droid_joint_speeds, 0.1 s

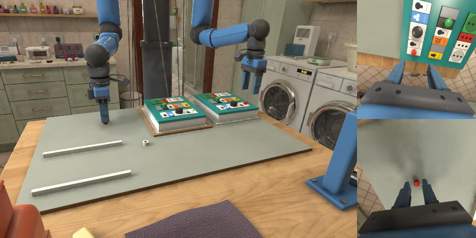R joints 2 -11 99 0 -88 76, 365 -225 39, 0 0 -100, 98 21 0, 31. L joints 29 -12 115 0 -103 74, 327 351 124, 1 0 -100, -98 -21 -1, 58. Torso joints 830. Base. Camera 1164 -70 386, -90 14 -41, 14 99 2

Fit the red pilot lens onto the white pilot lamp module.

[0.00, 0.02, -0.13, 0.00, 0.10, 0.00, 0.93, 0.00, 0.00, 0.00, 0.00, 0.00, 0.00, 0.39, 0.000, 0.000, 0.000, 0.00]
